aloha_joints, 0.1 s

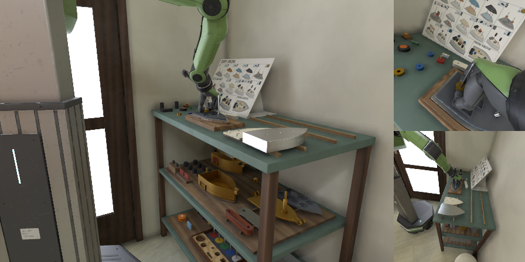R joints -49 75 103 -31 124, 340 -501 836, 22 19 -96, 64 -77 0, 11, tips 17 28 106, 18 65 107, 6 44 74, -10 41 66. Torso joints 762. Base. Camera -768 -403 1050, 96 -5 -26, -6 -100 -1
[-0.847, 1.312, 1.790, -0.549, 2.166, 0.12, 0.017, 0.028, 0.106, 0.018, 0.065, 0.107, 0.006, 0.044, 0.074, -0.010, 0.041, 0.066, 0.762, 0.000, 0.000, 0.000]

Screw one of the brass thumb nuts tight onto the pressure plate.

[-0.663, 1.083, 1.877, -0.952, 2.110, 0.00, 0.018, 0.033, 0.105, 0.019, 0.060, 0.105, 0.006, 0.044, 0.071, -0.010, 0.041, 0.064, 0.762, 0.000, 0.000, 0.000]
